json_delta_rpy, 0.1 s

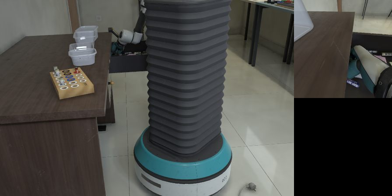R -47 -651 610, 42 -43 -80, -74 -67 -2, 28, tips 15 17 124, 15 76 126, 6 43 64, -9 41 57, -21 41 52. Base. Camera 1106 797 1141, -65 -63 -42, -68 73 -3

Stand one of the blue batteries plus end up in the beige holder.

{"arm": {"position": {"x": -9.1, "y": 10.7, "z": 7.5}, "rotation": {"roll": -1.5, "pitch": -5.8, "yaw": -6.6}, "grip": 0.14}}
